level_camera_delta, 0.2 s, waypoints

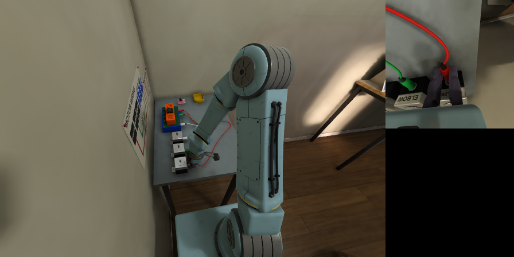R 5 624 361, -12 99 -2, 16 0 -99, 13. Base. Camera 658, 0 72 70, 100 0 0

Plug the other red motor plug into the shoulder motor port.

R490500498500500500487 B500500500
